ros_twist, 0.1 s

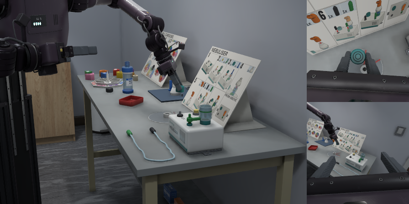R 465 -216 1157, 24 97 -7, 94 -22 26, 110. L 410 454 927, 44 17 -88, 37 -93 0, 35. Base. Camera 1159 -995 1312, -50 82 -27, 86 51 -1

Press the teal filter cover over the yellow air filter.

right_twist: {linear: {x: 0.000, y: 0.000, z: 0.000}, angular: {x: 0.00, y: 0.00, z: 0.00}}
right_gripper: {position: 0.110}
left_twist: {linear: {x: 0.154, y: -0.179, z: 0.029}, angular: {x: -0.01, y: -0.07, z: -0.31}}
left_gripper: {position: 0.027}
cmd_vel: {linear: {x: 0.000, y: 0.000}, angular: {z: 0.00}}
